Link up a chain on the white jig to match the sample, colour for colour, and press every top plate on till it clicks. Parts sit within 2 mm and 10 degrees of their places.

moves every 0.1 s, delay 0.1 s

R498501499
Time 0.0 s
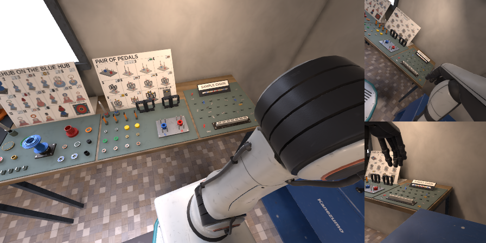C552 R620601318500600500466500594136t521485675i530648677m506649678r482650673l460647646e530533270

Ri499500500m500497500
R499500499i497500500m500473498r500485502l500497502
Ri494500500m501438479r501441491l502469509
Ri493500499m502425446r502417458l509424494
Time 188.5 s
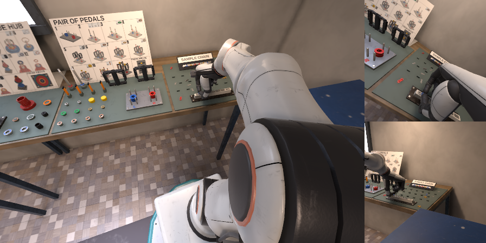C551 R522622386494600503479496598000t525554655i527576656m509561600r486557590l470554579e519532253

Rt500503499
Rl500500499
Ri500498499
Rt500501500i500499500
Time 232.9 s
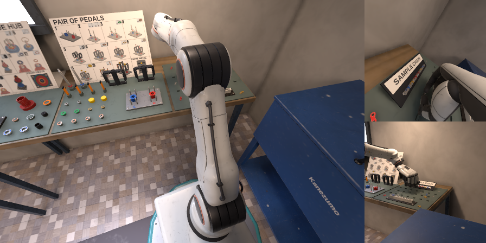C551 R513624435502600506596496529000t524550655i526581657m509562596r486559585l470556577e507547317

hold
hold
R506497496
R514494492500499500500
R523495487500498500500
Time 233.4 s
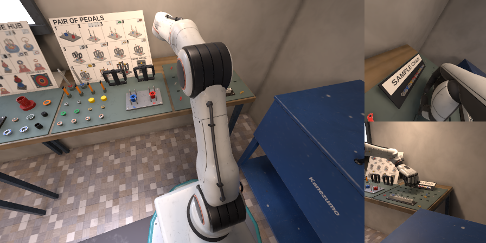C551 R516622434502600506595496530000t524550655i526581657m509562596r486559585l470556577e508546314

R529498483500498500500
R533500481500498500500
R534500481500497500500
R534500481500497499500
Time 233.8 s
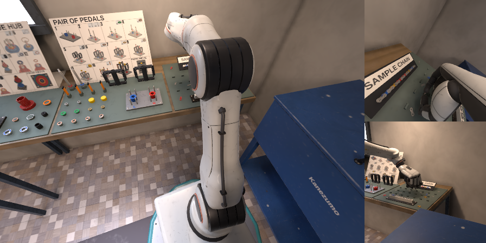C551 R530622427501600506594497534000t524550655i526581657m509562596r486559585l470556577e514540305

R534499481500498499500
R534500481500498500500
R534500481500497500500
R534500481500497499500
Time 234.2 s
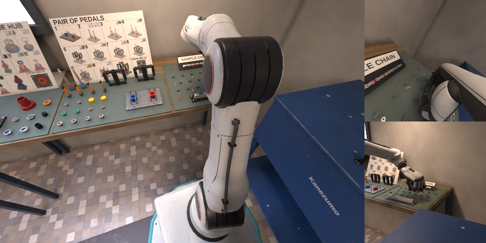C551 R545622419500600506592497538000t524550655i526581657m509562596r486559585l470556577e519536295

R534500481500498499500
R533500481500498499500
R532501482500498499500
R525505485500498499500
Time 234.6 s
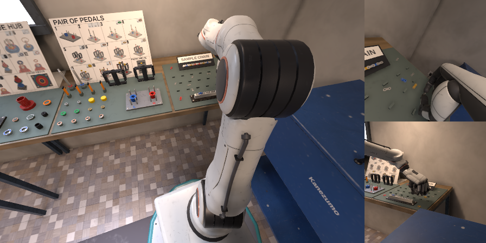C551 R560622411501600506591497542000t524550655i526581657m509562596r486559585l470556577e522533287

R518509489
R509511494
R502511498
R499509499
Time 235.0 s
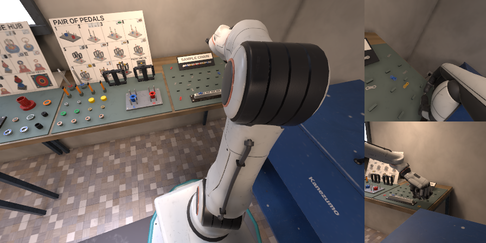C551 R565626408501600506590497542000t524550655i526581657m509562596r486559585l470556577e523533286

R499506499
hold
hold
Rt500502499l500499500
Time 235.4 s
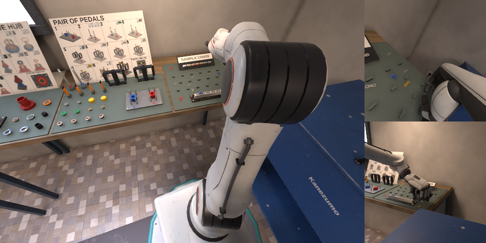C551 R565627408501600506591496542000t524550655i526581657m509562596r486559585l470556577e523533286

Rt500501500i500499500
Rt500499500i500501500l500501500
Rt500498500i500502500l501501500
Rt500497500i500503500
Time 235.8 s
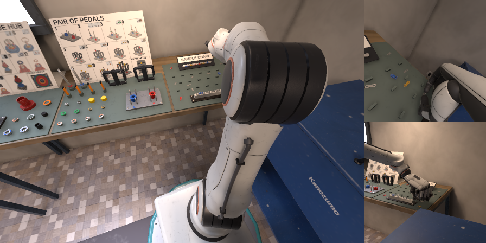C551 R565627408501600506591496542001t524549655i526582657m509562596r485559585l469556577e523533286

Rt500498500i499504500m500500503r500500503l501500502
Rt501500500m500499505r500498504l501498503
Rm500498505r501497505l501498504
R499500500t500501500m500499504r500498504l500500502
